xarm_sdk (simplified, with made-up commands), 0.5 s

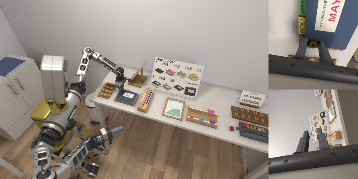R 432 -40 231, 76 65 -7, 3 -13 -99, 23. L 298 461 51, 0 0 -100, -28 -96 1, 30. Base. Camera 616 -530 1079, -14 70 -70, 98 18 -2
right.set_servo_cartesian([432.2, -39.8, 231.2, -94.0, -6.8, -49.1])
right.set_gripper_position(176)
left.set_servo_cartesian([298.3, 461.2, 50.8, 179.7, 0.1, -16.3])
left.set_gripper_position(236)
base.move(0.0, 0.0, 0.0)

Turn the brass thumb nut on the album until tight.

right.set_servo_cartesian([432.2, -39.9, 231.2, -94.0, -6.8, -49.1])
left.set_servo_cartesian([298.2, 461.1, 51.1, 179.9, 0.0, 50.4])
base.move(0.2, 0.0, 0.0)
